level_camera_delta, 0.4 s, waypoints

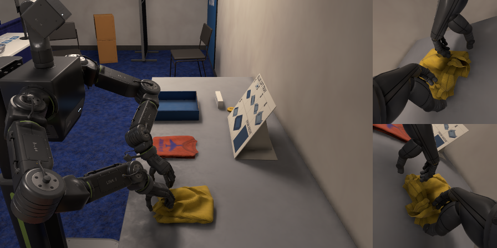R -90 754 845, 0 100 -1, 87 0 49, 44, tips 13 11 104, 18 68 106, 3 68 105, -11 68 102, -23 69 92. L -91 754 957, 0 100 1, -90 0 44, 44, tips 13 -11 104, 18 -68 106, 3 -68 105, -11 -68 102, -23 -70 91. Base. Camera 808, 0 46 89, 100 -1 0

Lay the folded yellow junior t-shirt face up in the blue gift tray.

R503530499500502500501t500501500m500500500 L503531501500498500501t500500500m500501500r501500500l500500500 B500500500
